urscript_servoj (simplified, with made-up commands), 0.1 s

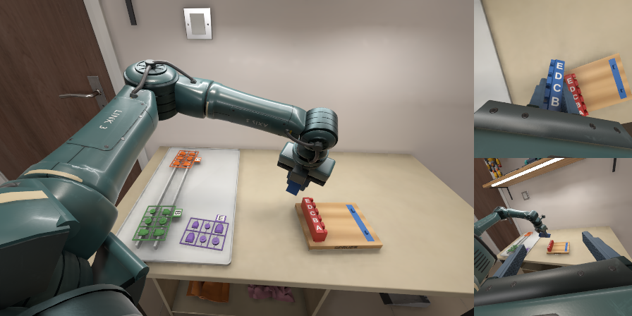R joints 5 34 64 138 -61 90 -13, 282 -301 342, 64 76 -7, 77 -64 1, 110. L joints 104 33 -107 102 -102 80 73, 521 152 123, 33 16 -93, 8 -99 -14, 26. Torso joints 317. Base. Head 35 35. Camera 101 51 482, 67 47 -57, 58 -82 0
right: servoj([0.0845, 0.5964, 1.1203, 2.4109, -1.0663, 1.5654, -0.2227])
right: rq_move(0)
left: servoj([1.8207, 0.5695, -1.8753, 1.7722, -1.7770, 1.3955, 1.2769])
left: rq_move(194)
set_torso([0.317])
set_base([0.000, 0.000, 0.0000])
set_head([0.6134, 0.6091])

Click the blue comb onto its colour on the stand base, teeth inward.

left: servoj([1.8061, 0.4954, -1.8766, 1.7957, -1.8911, 1.3958, 1.5210])
left: rq_move(255)
set_base([0.000, 0.000, -0.0001])
set_head([0.6115, 0.6087])
